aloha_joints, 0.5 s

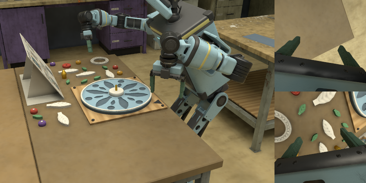R joints 101 69 -58 97 105 -96 47, 490 -375 134, 0 36 -93, 30 89 35, 110. L joints 156 78 -103 98 -79 112 -115, 422 496 243, 0 0 -100, -69 72 0, 110. Torso joints 385. Base. Camera 1000 1500 835, -36 -81 -46, -92 40 1
[2.725, 1.364, -1.799, 1.717, -1.376, 1.962, -2.002, 1.00, 1.761, 1.199, -1.015, 1.692, 1.826, -1.675, 0.817, 1.00, 0.385, 0.000, 0.000, 0.000]

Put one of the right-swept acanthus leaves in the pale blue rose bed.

[2.726, 1.364, -1.798, 1.717, -1.375, 1.962, -2.002, 1.00, 2.005, 1.007, -1.319, 1.639, 1.719, -1.683, 0.812, 1.00, 0.384, 0.000, 0.000, 0.000]
